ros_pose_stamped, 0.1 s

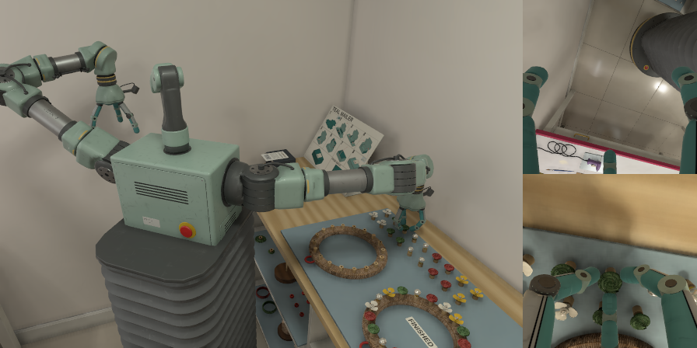R 487 -603 861, 0 0 -100, -95 -30 0, 28, tips 0 -22 146, 19 11 146, -19 11 146. L 264 399 1198, 0 0 -100, 0 -100 0, 142, tips 0 82 147, 71 -41 147, -71 -41 147. Base. Camera -695 -488 1657, 83 30 -48, 34 -94 -1
right_pose: {position: {x: 0.4873, y: -0.6035, z: 0.8615}, orientation: {x: -0.807, y: 0.591, z: 0.000, w: 0.002}}
right_gripper: {position: 0.0277}
right_thumb: {thumb_x: 0.0000, thumb_y: -0.0217, thumb_z: 0.1462}
right_index: {index_x: 0.0192, index_y: 0.0109, index_z: 0.1459}
right_middle: {middle_x: -0.0191, middle_y: 0.0106, middle_z: 0.1458}
left_pose: {position: {x: 0.2639, y: 0.3987, z: 1.1978}, orientation: {x: 1.000, y: 0.000, z: -0.001, w: 0.000}}
left_gripper: {position: 0.1421}
left_thumb: {thumb_x: 0.0000, thumb_y: 0.0820, thumb_z: 0.1466}
left_index: {index_x: 0.0711, index_y: -0.0410, index_z: 0.1465}
left_middle: {middle_x: -0.0711, middle_y: -0.0410, middle_z: 0.1465}
base: {forward: 0.0000, left: 0.0000, turn_left: 0.000}

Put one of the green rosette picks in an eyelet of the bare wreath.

right_pose: {position: {x: 0.4875, y: -0.6039, z: 0.8748}, orientation: {x: -0.807, y: 0.591, z: 0.000, w: 0.002}}
right_gripper: {position: 0.0124}
right_thumb: {thumb_x: 0.0000, thumb_y: -0.0162, thumb_z: 0.1445}
right_index: {index_x: 0.0128, index_y: 0.0076, index_z: 0.1434}
right_middle: {middle_x: -0.0128, middle_y: 0.0075, middle_z: 0.1434}
left_pose: {position: {x: 0.2640, y: 0.3987, z: 1.1978}, orientation: {x: 1.000, y: 0.000, z: 0.000, w: 0.001}}
base: {forward: -0.0001, left: -0.0001, turn_left: 0.000}
